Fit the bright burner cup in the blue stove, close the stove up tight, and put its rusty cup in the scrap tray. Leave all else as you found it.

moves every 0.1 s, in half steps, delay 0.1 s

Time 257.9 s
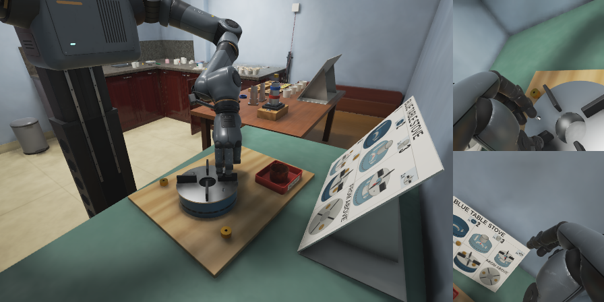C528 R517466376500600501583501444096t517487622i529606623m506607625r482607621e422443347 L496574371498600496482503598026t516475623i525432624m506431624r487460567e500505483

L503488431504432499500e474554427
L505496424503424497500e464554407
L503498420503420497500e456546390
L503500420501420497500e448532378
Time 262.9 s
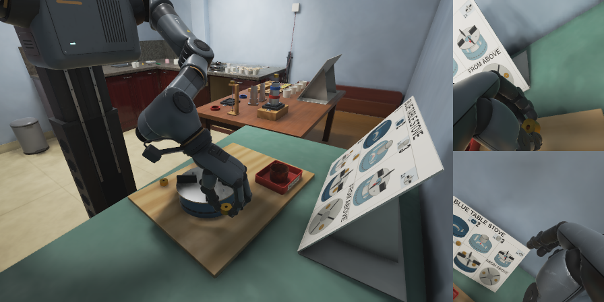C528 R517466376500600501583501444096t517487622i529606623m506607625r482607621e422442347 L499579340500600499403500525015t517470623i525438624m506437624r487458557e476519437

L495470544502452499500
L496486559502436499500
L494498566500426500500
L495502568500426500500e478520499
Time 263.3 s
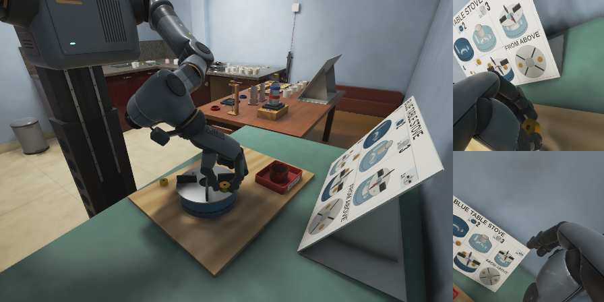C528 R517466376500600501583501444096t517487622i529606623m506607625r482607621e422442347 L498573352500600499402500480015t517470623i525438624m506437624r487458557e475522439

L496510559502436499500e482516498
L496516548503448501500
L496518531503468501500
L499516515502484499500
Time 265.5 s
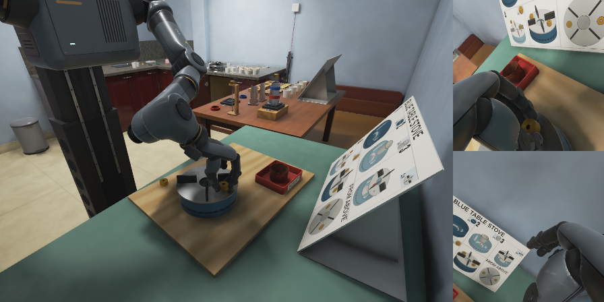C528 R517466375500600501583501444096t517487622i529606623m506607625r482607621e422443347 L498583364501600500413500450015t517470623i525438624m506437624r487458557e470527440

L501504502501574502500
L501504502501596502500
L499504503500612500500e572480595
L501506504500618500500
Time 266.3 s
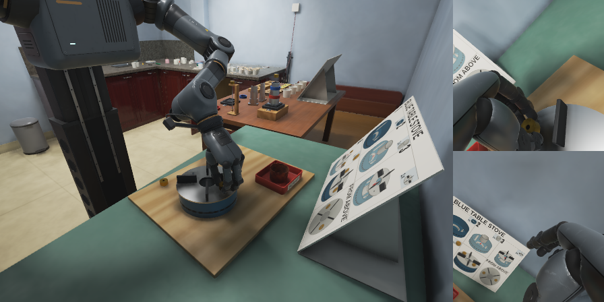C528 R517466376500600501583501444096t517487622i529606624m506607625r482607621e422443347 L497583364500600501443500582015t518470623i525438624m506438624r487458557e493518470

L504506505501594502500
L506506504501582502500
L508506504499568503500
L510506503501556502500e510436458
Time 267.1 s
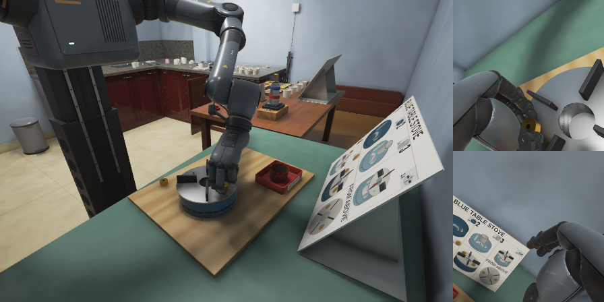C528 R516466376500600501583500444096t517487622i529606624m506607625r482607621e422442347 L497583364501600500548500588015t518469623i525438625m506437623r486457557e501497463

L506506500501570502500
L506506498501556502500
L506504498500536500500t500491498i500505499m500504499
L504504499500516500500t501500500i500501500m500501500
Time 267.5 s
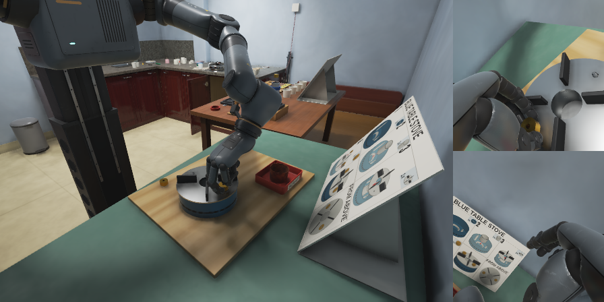C528 R517466376500600501583501444096t517487622i529606623m506607625r482607621e422442347 L497583364500600499579501561015t518469623i525437625m506437624r486457557e497502455

Lt500501500i500499500m500499500
Lt500502500i500498500m500498500
L504504499i500498500m500498500
Lt500503500i500498500m500497500
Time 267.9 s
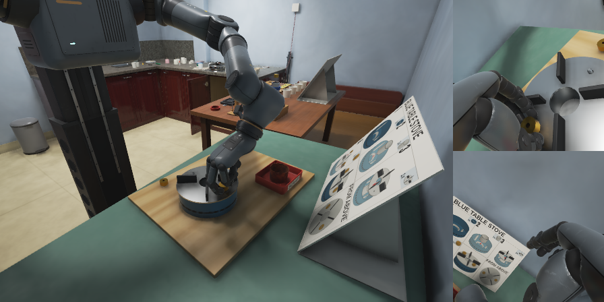C528 R517466376500600501583501444096t517487622i529606624m506607625r482607621e422442347 L498584364499600500580501560020t519471623i525435625m506435624r486457557e497502454

Li500498500
L500498500t500502500i500498499m500499500
hold
Lt499501500i500498500r500501502
L500494500500488500500m500499500r500501505
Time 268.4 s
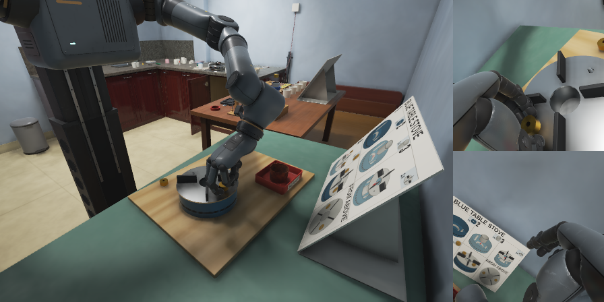C528 R517466376500600501583501444096t517487622i529606623m506607625r482607621e422442347 L498584364500600500580501560025t518474623i525432624m506433624r486457557e497503454

L500486500502464499500t499502500r500501505
L498484501501450497500m500498501r500501505e526464542
L498488501499450498500r500501505e525448529
L501490502498456501500r500501504e521442516
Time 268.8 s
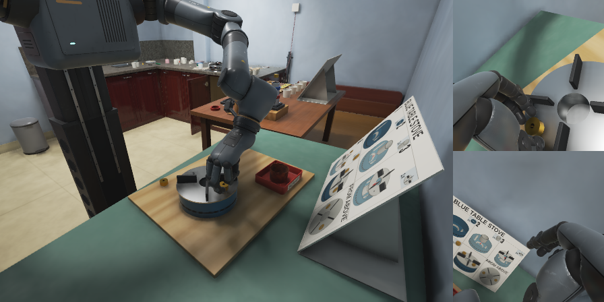C528 R517466376500600501583501444096t517487622i529606623m506607625r482607621e422442347 L498581364501600501562499579027t518475623i526430625m506431624r487458563e500499459

L500494500498458501500r500501503e515440505
L499492498499458498500e509426490
L502494499499458498500e503420478
L503494501500460500500e500446489
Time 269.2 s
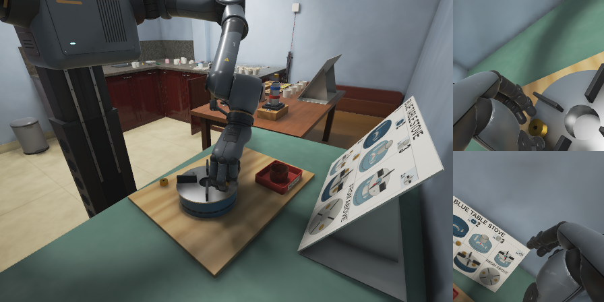C528 R517466376500600501583501444096t517487622i529606623m506607625r482607621e422443347 L498580364501600500531499595028t517475623i526430625m506431625r487460566e503481459

L497498503499464503500
L494500502499468503500
L496502501498468501500
L502500499499466498500
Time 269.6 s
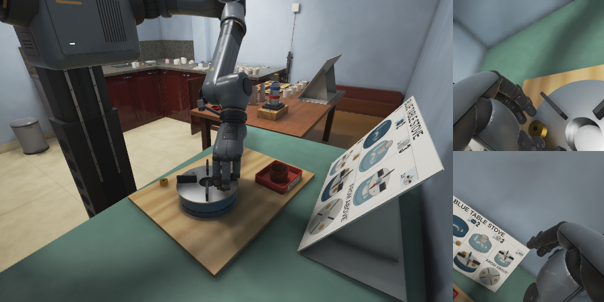C528 R517466376500600501583501444096t517487622i529606623m506607625r482607621e422442347 L497579364500600500506500600028t517475623i526430625m506431625r487460566e504485465

L502500499499466498500
L499500498500468500500
L496502499500450500500e489552517
L497500497499416498500
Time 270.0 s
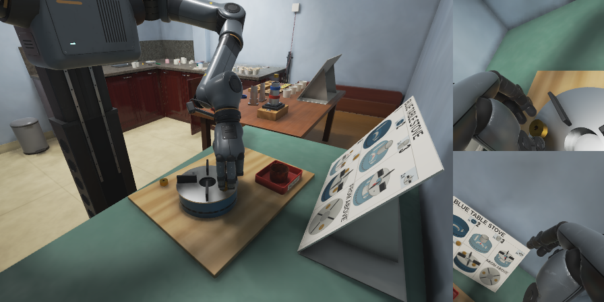C528 R517466376500600501583501444096t517487622i529606623m506607625r482607621e422442347 L497579364500600501477499597028t517475623i526430625m506431625r487460566e503496470

L499500498499390498500e471578485
L499498498497380499500
L499498496499378496500e457558433
L497498497501378497500
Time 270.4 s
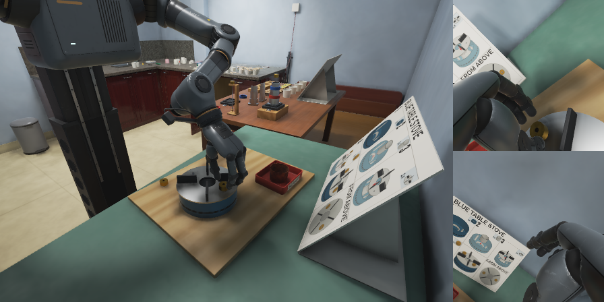C528 R517466376500600501583501444096t517487622i529606623m506607625r482607621e422443347 L498579364499600499418500557028t517475623i526430625m506431625r487460566e498508467

L497498497501380497500e439542407
L497500497502380499500
L497500499502394499500
L496500501504418499500
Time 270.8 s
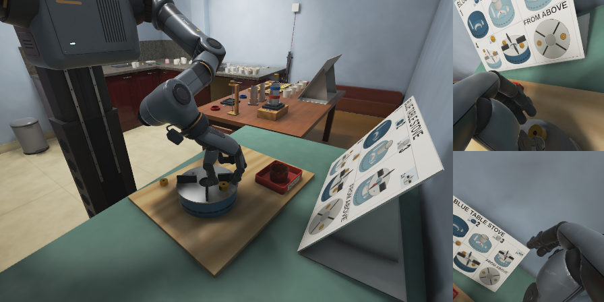C528 R517466375500600501583501444096t517487622i529606623m506607625r482607621e422442347 L498579363499600499404499472028t517475623i526430625m506431625r487460566e485518449

L496500501504448499500
L498500501502478499500
hold
L500498500500500500500
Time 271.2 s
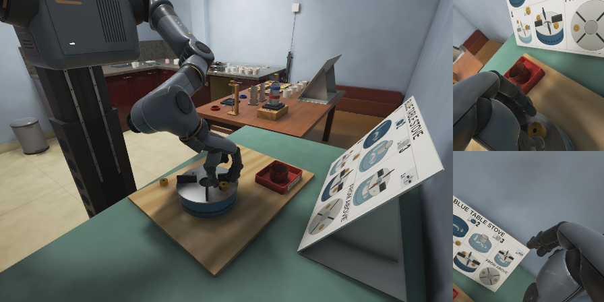C528 R517466375500600501583501444096t517487622i529606623m506607625r482607621e422442347 L498579363500600500418500443028t517475623i526430625m506431625r487460566e476520439

hold
L497508499
L497520499e499500496
L500524500t499496501i499506500m500506500e497500497
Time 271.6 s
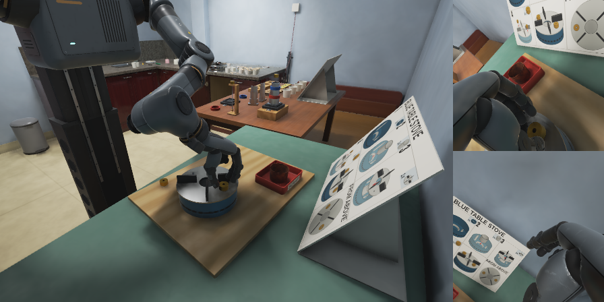C528 R517466376500600501583501444096t517487622i529606623m506607625r482607621e422443347 L497581363500600500418500443028t517475623i526430625m506431625r487460566e476520438

L500518500e497502499
L498512501i499506500m500506500e497502499
Lt500495500i499506500m500506500
L500500500t500498499i500502499m500501499
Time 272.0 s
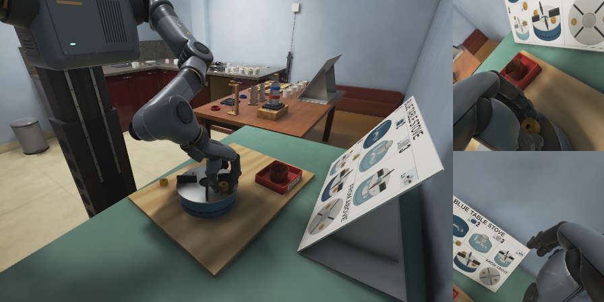C528 R517466376500600501583501444096t517487622i529606623m506607625r482607621e422443347 L498584363500600500418500443019t517472624i525436625m506436625r487460566e475520438

Lt501491498i500504499m500504498r500500499
L500502500500514500500t502484495i499507497m500507496r500500497
L500500500500536500500t502479493i499510497m500510496
L500500500500566500500r500500497
L501500502500596500500t501484495i499509497m500509497r500500497e565482574
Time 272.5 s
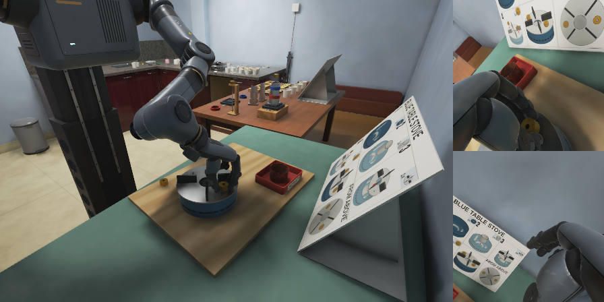C528 R517466375500600501583501444096t517487622i529606624m506607625r482607621e422443347 L497584363500600500409500459015t517469623i525437625m506437624r487460564e481520444

L501500502501614502500t501486496i499507498m500508497
L501502504501620502500t502484496i499508498r500500497e570458589
L501502504501620502500t502481494i499509497m500509496r500500497
L503502503501620502500t502480493e552442573
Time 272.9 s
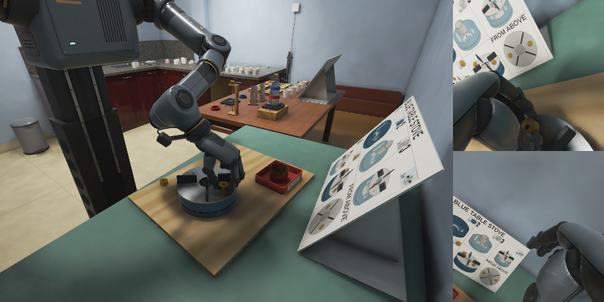C528 R517466376500600501583501444096t517487622i529606623m506607625r482607621e422442347 L497584363500600500405500530016t517470624i525438625m506438624r487460561e492515458

L503504503501620502500r500499498
L504504505499620503500r500499498e536422530
L506502504499600503500
L507502502499566503500
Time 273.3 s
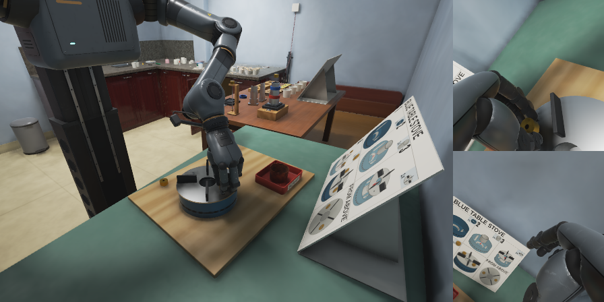C528 R517466376500600501583501444096t517487622i529606624m506607625r482607621e422442347 L497584364501600500472500596015t517469623i525438624m506437624r487459558e502497468

L506502500501542502500t501482494i499510497r500499499
L506502500501534502500
L506502500500532500500
L504502501502532499500
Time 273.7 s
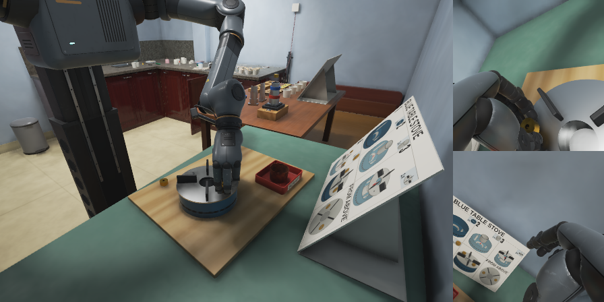C528 R517466376500600501583501444096t517487622i529606623m506607625r482607621e422442347 L497584364500600500502500600015t517470623i525438624m506437624r487458557e503489464

L502504499503532501500
L508502497500534500500e442390368
L513498495499544498500e435432383
L513496495501552497500e459488434
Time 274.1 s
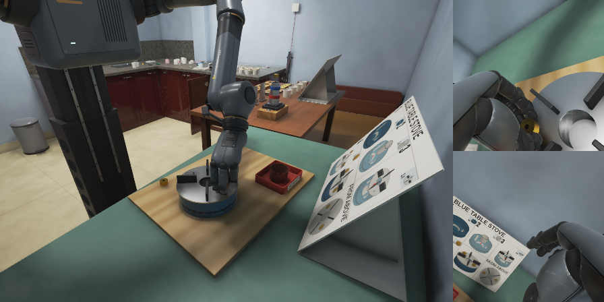C528 R517466376500600501583501444096t517487622i529606623m506607625r482607621e422442347 L496584364499600499531501595015t517470623i525438624m506438624r486458556e494468440

L509498497502556499500e487526477
L508500499502558499500e496540489
L506498500502560499500e496548489
Re503502501 L506498498502554499500t500486496i500507498m500506498e495552491
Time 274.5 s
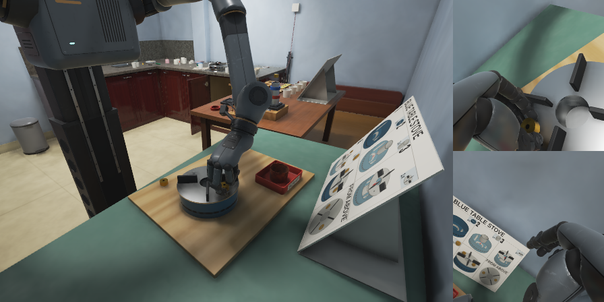C528 R517466376500600501583501444096t517487622i529606623m506607625r482607621e422442347 L497584364500600499563501578015t517470623i525438625m506438624r486458556e493472437

L506498498502532499500t500497499i500503499m500502499
Lt500501500i500500499m500500499
Lt500502500i500499500m500499500
Lt500502500i500499500m500499500
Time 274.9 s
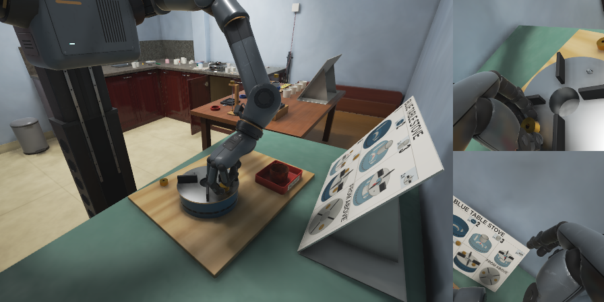C528 R517466375500600501583501444096t517487622i529606623m506607625r482607621e422443347 L497584364500600500581500559018t517471623i525436625m506436624r486458556e492479436

Lt500503500i500499500m500499500
Lt500504500i500497500m500497500
Lt500503500m500497499
hold
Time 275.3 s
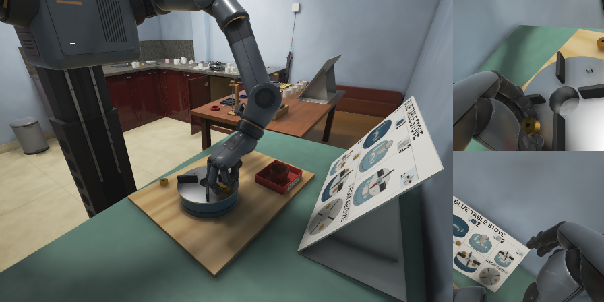C528 R517466376500600501583501444096t517487622i529606623m506607625r482607621e422443347 L498584364500600500580500559023t517473623i525433625m506434625r486458556e492479436

Lm500499500
L498498501500494500500e510504511
L498490501500474500500m500501500e525492535
L499484503500446500500i500499500m500501500r500501504e539478560
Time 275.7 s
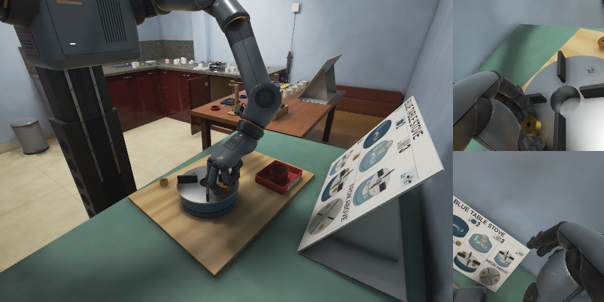C528 R517466376500600501583501444096t517487622i529606624m506607625r482607621e422443347 L498584364500600500579500561027t517475623i525432625m506431624r486458556e493479436

L501480502498414501500m500500501r500501505
L498480501496392499500m500499500r500500506
L496488499497382499500m500499500r500501506
L494496502500382500500r500501505
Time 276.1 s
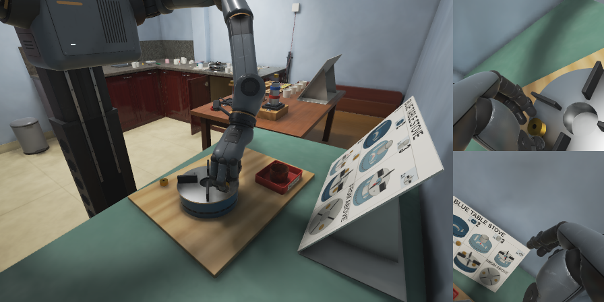C528 R517466376500600501583501444096t517487622i529606624m506607625r482607621e422443347 L498580364500600500533500594027t517475623i526431625m506431625r487459561e500473451

L498500501500382500500
L499500498499380498500e498550501
L499502498499380498500r500500501
L497500497499380498500e475544443
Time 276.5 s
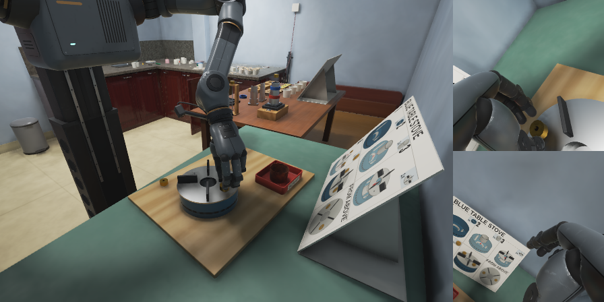C528 R517466376500600501583501444096t517487622i529606623m506607625r482607621e422443347 L498579364499600500448500585027t517475623i526431625m506431624r487460566e503481458

L496502499501380497500
L497500497501380497500e455546423
L497502499502380499500
L497502499502386499500e442546427
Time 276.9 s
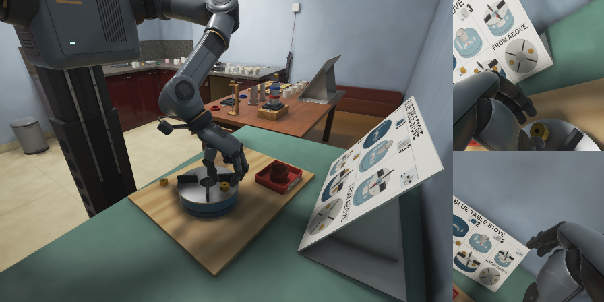C528 R517466376500600501583501444096t517487622i529606623m506607625r482607621e422443347 L498579363500600499401500513027t517475623i526431625m506431624r487460567e497491446

L496504501502406499500
L496502499502434499500e458516454
L496502501502464499500
hold
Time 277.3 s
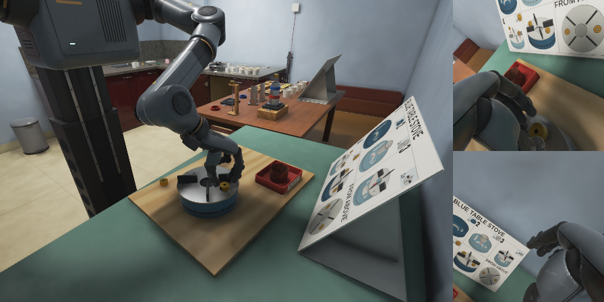C528 R517466375500600501583501444096t517487622i529606623m506607625r482607621e422442347 L498579363500600500417500445027t517475623i526431625m506431624r487460567e486498433

hold
hold
L501514496
L500526494t500498500i500504499m500502500
